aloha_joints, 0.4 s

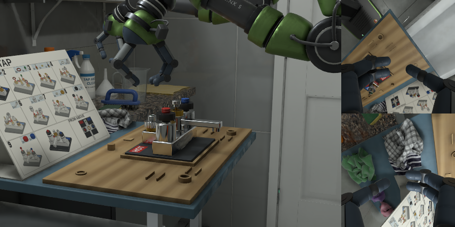R joints -2 33 66 -16 -46 -157, 788 -214 223, 26 0 -97, -94 25 -25, 26, tips 0 -23 129, 12 21 130, -12 21 130. L joints -1 -6 125 -27 -89 -141, 448 267 229, 0 0 -100, 71 71 0, 26, tips 0 22 129, 12 -21 131, -12 -21 130. Torso joints 817. Base. Camera 52 1174 379, 34 -92 -21, -94 -35 0
[-0.012, -0.107, 2.178, -0.477, -1.546, -2.463, 0.20, 0.000, 0.022, 0.129, 0.012, -0.021, 0.131, -0.012, -0.021, 0.130, -0.042, 0.581, 1.145, -0.271, -0.801, -2.734, 0.21, 0.000, -0.023, 0.129, 0.012, 0.021, 0.130, -0.012, 0.021, 0.130, 0.817, 0.000, 0.000, 0.000]

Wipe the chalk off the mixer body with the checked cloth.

[-0.010, -0.117, 2.160, -0.477, -1.521, -2.452, 0.21, 0.000, 0.022, 0.129, 0.012, -0.021, 0.131, -0.012, -0.021, 0.131, -0.043, 0.579, 1.119, -0.279, -0.775, -2.722, 0.21, 0.000, -0.022, 0.129, 0.012, 0.022, 0.131, -0.012, 0.021, 0.130, 0.777, 0.000, 0.000, 0.000]
